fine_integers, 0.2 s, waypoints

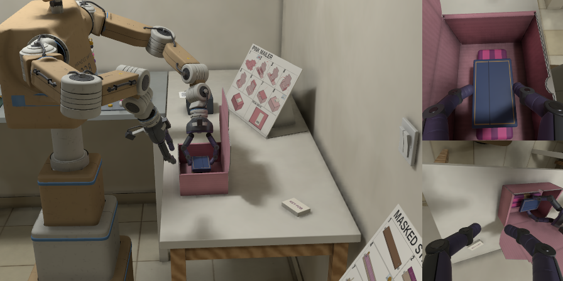R 360 -232 212, 33 38 -86, -11 93 36, 34, tips 0 -26 146, 0 25 147. L 441 21 61, 3 -54 -84, -100 -7 1, 56, tips 0 37 146, 0 -35 146. Base. Camera 468 -1826 960, 0 91 -41, 100 -1 -1
36024,-23179,21158,-626,27308,5419,3431,0,-2565,14622,0,2526,14651,44130,2091,6147,19658,-18333,5750,5582,0,3750,14572,0,-3492,14611,0,0,0

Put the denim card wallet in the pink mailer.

36017,-23169,21162,-629,27311,5410,3464,0,-2542,14616,0,2531,14646,44170,2091,4596,19678,-18336,5794,4100,0,1079,13879,0,285,13306,-1,-14,-2
